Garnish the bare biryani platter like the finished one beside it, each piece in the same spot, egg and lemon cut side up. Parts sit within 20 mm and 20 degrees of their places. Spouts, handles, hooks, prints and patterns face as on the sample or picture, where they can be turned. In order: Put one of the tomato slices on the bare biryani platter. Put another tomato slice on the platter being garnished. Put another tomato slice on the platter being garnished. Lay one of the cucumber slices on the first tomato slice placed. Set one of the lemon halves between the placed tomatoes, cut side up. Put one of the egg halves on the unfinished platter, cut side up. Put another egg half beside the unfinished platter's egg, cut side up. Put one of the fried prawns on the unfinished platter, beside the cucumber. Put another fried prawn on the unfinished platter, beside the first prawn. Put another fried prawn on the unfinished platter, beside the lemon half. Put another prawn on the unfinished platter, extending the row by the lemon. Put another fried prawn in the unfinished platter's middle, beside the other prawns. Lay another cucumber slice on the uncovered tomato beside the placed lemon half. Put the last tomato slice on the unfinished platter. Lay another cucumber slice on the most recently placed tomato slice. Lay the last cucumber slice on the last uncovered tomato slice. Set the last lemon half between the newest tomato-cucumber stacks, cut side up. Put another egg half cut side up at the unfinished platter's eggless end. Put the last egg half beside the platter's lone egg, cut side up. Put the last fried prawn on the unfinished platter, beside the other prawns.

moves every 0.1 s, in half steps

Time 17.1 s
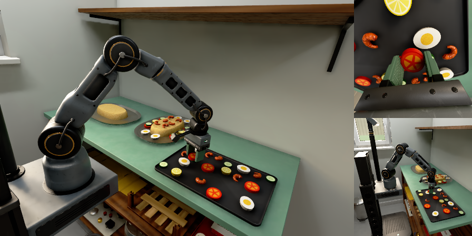C521 R524604425500600500439500579043e459506402

R400500580500486500500
R400500580501486502500
R400500580501484502500
R399500583500484500500
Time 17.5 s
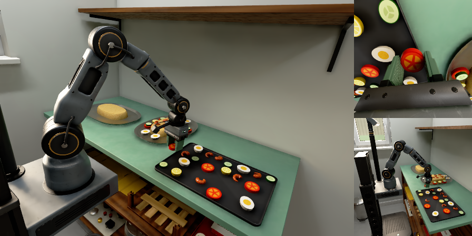C521 R503604441500600500431500573043e447501407

R400500582500484500500
R400500582501482502500
R400500580501482502500
R398500581501482502500
